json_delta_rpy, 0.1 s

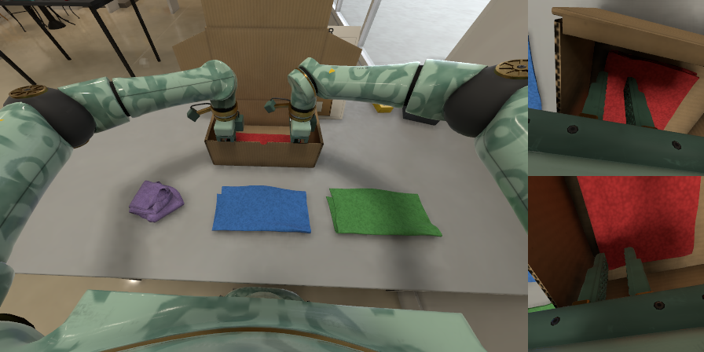R 573 -73 55, -2 0 -100, 100 1 -2, 22. L 566 126 53, -3 -1 -100, 100 0 -3, 22. Base. Head 3 56. Camera 173 4 476, 56 3 -83, 5 -100 0

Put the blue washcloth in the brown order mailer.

{"right": {"position": {"x": -0.9, "y": -0.3, "z": 6.8}}, "left": {"position": {"x": -1.1, "y": -0.2, "z": 6.9}}}
